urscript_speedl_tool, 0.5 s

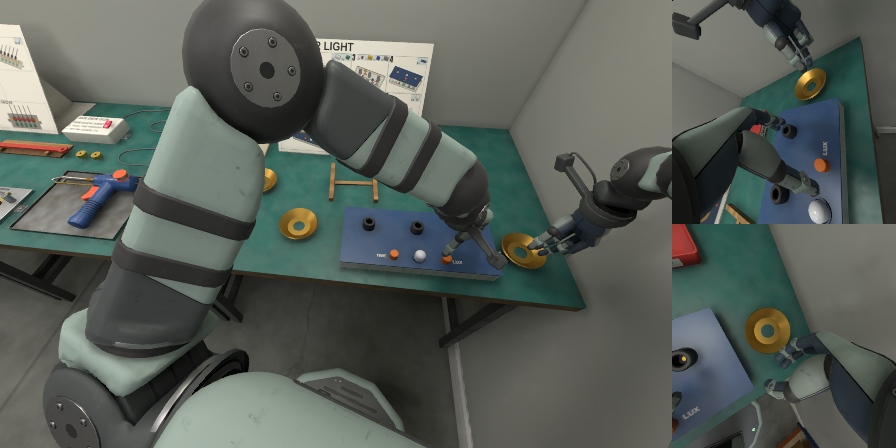R 394 445 264, -55 83 -10, 82 56 13, 26, tips 12 20 104, 20 59 105, 6 58 105, -8 34 55. L 252 445 283, 1 100 0, -79 0 -61, 81, tips 13 10 103, 20 -88 105, 5 -89 106, -9 -34 55. Base. Head 22 54. Camera 546, 0 81 58, 100 0 0

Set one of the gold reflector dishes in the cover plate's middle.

speedl(in_tool([0.000, 0.000, 0.000, 0.00, 0.00, 0.00]), a=5) # right
rq_move(172) # right
set_thumb([0.000, 0.000, 0.000]) # right
set_index([0.000, 0.000, 0.000]) # right
set_middle([0.000, 0.000, 0.000]) # right
set_ring([0.000, 0.000, 0.000]) # right
speedl(in_tool([-0.157, 0.049, 0.019, -0.23, -0.04, 0.08]), a=5) # left
rq_move(81) # left
set_thumb([0.000, -0.038, 0.003]) # left
set_index([-0.001, 0.028, 0.002]) # left
set_middle([-0.001, 0.032, -0.001]) # left
set_ring([0.000, 0.000, 0.000]) # left
set_base([0.000, 0.000, 0.000])
set_head([0.00, 0.00])
